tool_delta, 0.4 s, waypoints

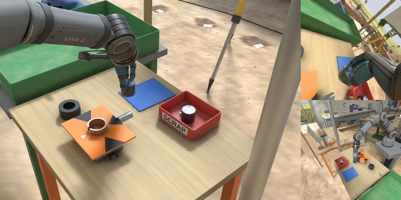R -59 511 729, 1 100 -2, 19 2 98, 31, tips 12 17 104, 18 59 105, 3 61 105. Base. Camera 616, 0 61 79, 100 -1 0

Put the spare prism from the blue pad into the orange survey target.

R526423498498501400485t502520495i499487497m501492498 B500500500
